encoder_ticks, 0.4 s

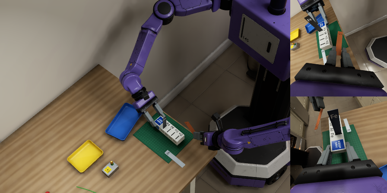R joints 91 28 64 60 139 69 -111, 611 -68 77, -8 76 -65, 99 10 0, 45. L joints 114 46 44 98 -6 -40 72, 537 109 103, 11 -75 -65, -87 25 -43, 19. Torso joints 776. Camera 1125 720 1547, -30 -51 -81, -80 60 -8
3088,2362,2780,2734,3634,2835,790,45,3344,2570,2544,3168,1984,1599,2864,19,776

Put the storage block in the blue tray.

3087,2355,2785,2732,3633,2845,781,35,3377,2597,2549,3191,1934,1579,2793,0,777
